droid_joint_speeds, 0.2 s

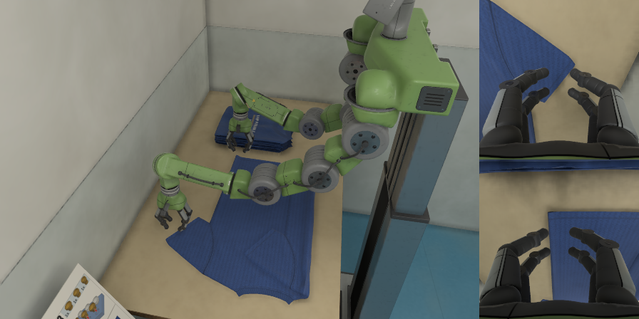R joints 14 -7 52 61 131 134 -64, 496 -303 89, 0 0 -100, -100 0 0, 32, tips 18 -24 146, 18 24 147, -18 23 146, -18 -23 146. L joints -2 33 15 51 137 123 -41, 630 180 89, 0 0 -100, 100 0 0, 32, tips 18 24 146, 18 -24 147, -18 -24 146, -18 24 146. Torso joints 749. Base. Camera 230 1113 1130, 15 -78 -61, -98 -19 1

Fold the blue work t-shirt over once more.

[0.00, -0.02, 0.06, 0.03, -0.08, 0.12, -0.09, 0.75, 0.000, 0.000, 0.000, 0.000, 0.000, 0.000, 0.000, 0.000, 0.000, 0.000, 0.000, 0.000, 0.00, -0.01, 0.01, 0.08, -0.09, 0.14, -0.09, 0.75, 0.000, 0.000, 0.000, 0.000, 0.000, 0.000, 0.000, 0.000, 0.000, 0.000, 0.000, 0.000, -0.074, 0.000, 0.000, 0.00]
